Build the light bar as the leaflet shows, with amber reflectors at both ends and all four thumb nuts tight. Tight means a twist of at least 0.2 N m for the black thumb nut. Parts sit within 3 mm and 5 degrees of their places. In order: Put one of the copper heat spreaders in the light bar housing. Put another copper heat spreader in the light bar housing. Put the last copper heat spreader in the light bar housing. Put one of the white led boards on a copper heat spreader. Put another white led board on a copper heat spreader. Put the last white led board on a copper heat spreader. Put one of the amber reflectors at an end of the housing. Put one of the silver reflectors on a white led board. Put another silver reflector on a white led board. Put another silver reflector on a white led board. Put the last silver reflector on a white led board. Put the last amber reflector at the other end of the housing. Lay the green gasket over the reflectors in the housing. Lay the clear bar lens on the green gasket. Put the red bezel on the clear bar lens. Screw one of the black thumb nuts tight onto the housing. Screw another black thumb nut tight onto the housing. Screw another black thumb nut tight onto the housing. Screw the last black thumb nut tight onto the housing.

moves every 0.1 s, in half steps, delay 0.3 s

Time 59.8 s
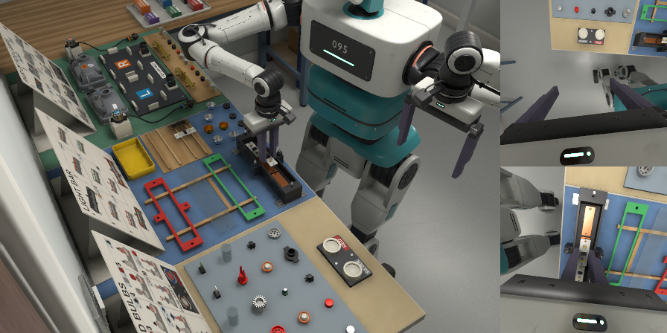C546 R507756509500600500414500449023e456693564 L593694444500600500432500573128e659661434

R500510500
R500510500
R500510500
R500510500
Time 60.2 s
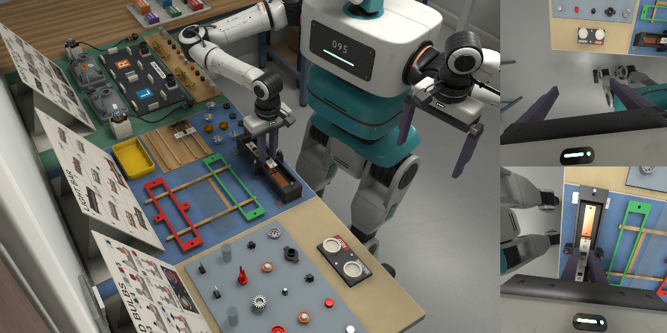C546 R507759509500600501414500449023e456694564 L593694444500600500432500573128e659661434

R500510500
R500510500
R500510500
R500508500
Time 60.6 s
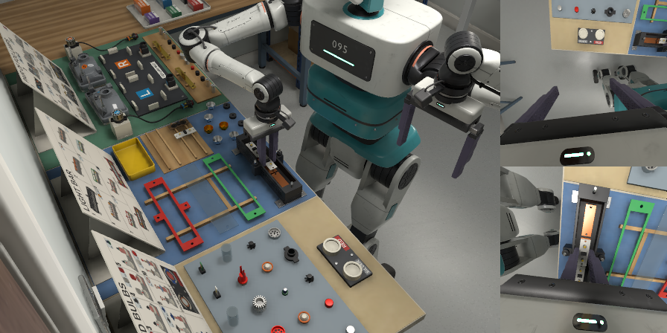C546 R507761509500600501414500449023e457695564 L593694444500600500432500573128e659661434

R500508500
R500510500
R500510500
R500512500
